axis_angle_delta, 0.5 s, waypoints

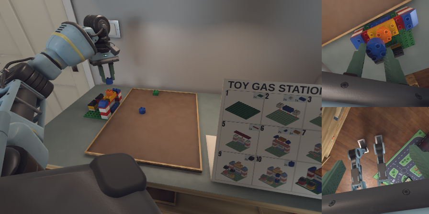R 339 -135 178, 0 0 -100, 0 -100 0, 110. L 358 700 164, -1 1 -100, -100 -7 1, 31. Base. Head 53 34. Camera 182 71 424, 50 66 -57, 80 -60 0

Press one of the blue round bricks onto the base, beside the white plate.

right position: 0.0 0.0 0.0
left position: -11.0 0.7 -5.4; rotation: -0.14 0.04 -0.99 5.8; gripper: 0.0
base: 0.0 0.0 0.0
